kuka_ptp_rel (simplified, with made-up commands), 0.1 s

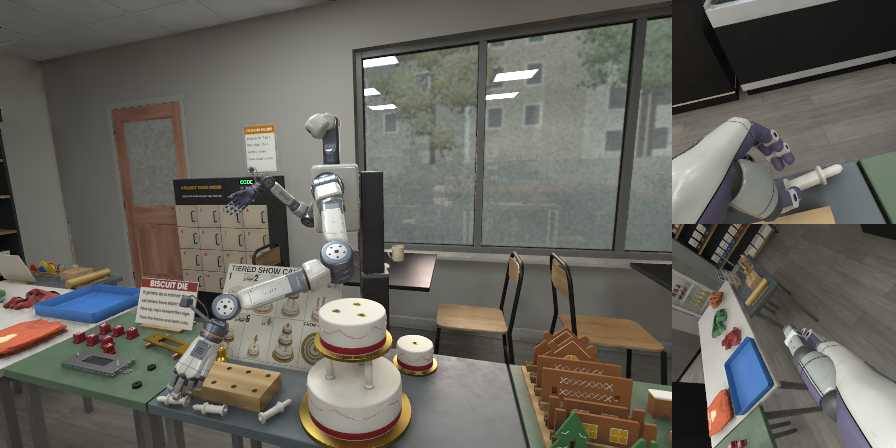R joints 24 49 2 123 50 -78 122, 579 -304 431, 64 72 -28, 54 -67 -51, 30, tips 55 104 74, 27 143 97, 4 153 102, -17 145 98, -40 123 85. L joints -13 56 9 77 34 -46 84, 452 670 57, 40 -20 -90, -21 -97 12, 26, tips 15 -26 125, 23 -67 125, 6 -67 125, -10 -40 66, -21 -39 60. Torso joints 787. Base. Camera 56 1472 588, -1 -99 -16, -100 2 -4

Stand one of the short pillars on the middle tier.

R: GRIP(29.0)
L: PTP_REL {A1 0.81, A2 -0.44, A3 -0.62, A4 -0.65, A5 -0.41, A6 0.26, A7 -0.12}
L: GRIP(25.9)
